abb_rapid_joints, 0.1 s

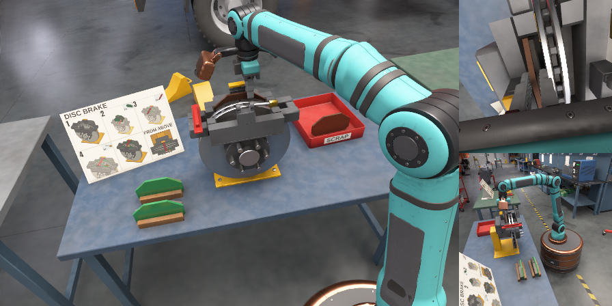R joints -20 7 83 0 89 -69, 694 235 361, 1 0 -100, -100 1 -1, 14. Base. Camera -136 392 861, 74 -6 -67, -16 -98 -10
MoveAbsJ [-20.4,7.5,82.7,-0.1,89.3,-69.3], vmax, fine, tool0;
g_MoveTo 14.0;
Set_base [0.0,0.0,0.0];

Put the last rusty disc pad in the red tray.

MoveAbsJ [-22.8,8.7,81.2,0.0,89.6,-66.9], vmax, fine, tool0;
g_MoveTo 13.9;
Set_base [0.0,0.1,0.0];
